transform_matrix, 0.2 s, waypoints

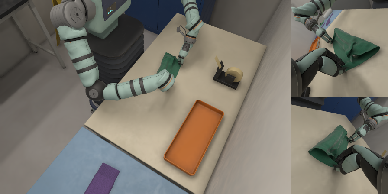R 431 -93 12, 0 0 -100, -9 100 0, 7, tips 13 29 104, 18 50 105, 4 48 105. L 418 89 13, 0 -1 -100, -16 99 -1, 3, tips 13 -29 104, 18 -47 106, 4 -44 105. Base. Camera 659 -655 883, -28 44 -85, 85 53 -1
right matrix: -0.996 -0.088 0.004 0.431 -0.088 0.996 -0.002 -0.093 -0.004 -0.002 -1.000 0.012; gripper: 0.007; thumb: 0.013 0.029 0.104; index: 0.018 0.050 0.105; middle: 0.004 0.048 0.105
left matrix: -0.987 -0.160 -0.003 0.418 -0.160 0.987 -0.007 0.089 0.004 -0.007 -1.000 0.013; gripper: 0.003; thumb: 0.013 -0.029 0.104; index: 0.018 -0.047 0.106; middle: 0.004 -0.044 0.105
base: 0.000 0.000 0.000

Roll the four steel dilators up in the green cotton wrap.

right matrix: -0.996 -0.089 0.003 0.431 -0.089 0.996 -0.005 -0.092 -0.003 -0.005 -1.000 0.010; gripper: 0.000; thumb: 0.013 0.031 0.104; index: 0.018 0.045 0.105; middle: 0.004 0.043 0.105
left matrix: -0.987 -0.160 -0.004 0.418 -0.160 0.987 0.000 0.089 0.004 0.000 -1.000 0.009; gripper: 0.000; thumb: 0.013 -0.033 0.104; index: 0.018 -0.046 0.105; middle: 0.004 -0.039 0.105
